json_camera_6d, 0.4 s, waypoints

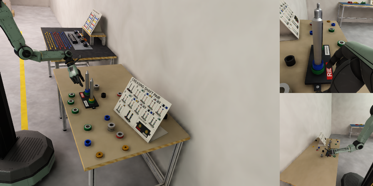R -490 -89 1715, 40 75 52, 11 52 -85, 46, tips 20 12 148, 19 100 150, 8 52 89, -13 48 79. Base. Camera 947, 13 -85 -51
{"arm": {"position": [-0.490, -0.089, 1.715], "rotation": [0.907, -0.401, -0.124, 0.114, 0.519, -0.847], "gripper": 0.046, "thumb": [0.020, 0.012, 0.148], "index": [0.019, 0.100, 0.150], "middle": [0.008, 0.052, 0.089], "ring": [-0.013, 0.048, 0.079]}, "base": [0.000, 0.000, 0.000]}

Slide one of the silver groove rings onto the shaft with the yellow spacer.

{"arm": {"position": [-0.463, -0.129, 1.769], "rotation": [0.890, -0.457, 0.007, 0.276, 0.525, -0.805], "gripper": 0.046, "thumb": [0.020, 0.012, 0.148], "index": [0.019, 0.101, 0.150], "middle": [0.008, 0.052, 0.089], "ring": [-0.013, 0.048, 0.079]}, "base": [0.000, 0.000, 0.000]}
